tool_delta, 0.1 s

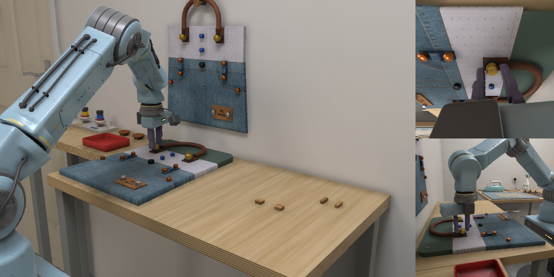R -162 350 1187, 0 100 0, 46 0 89, 26. Camera 393, 0 27 96, 100 1 0

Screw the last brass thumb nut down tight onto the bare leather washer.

R495501501500500448500
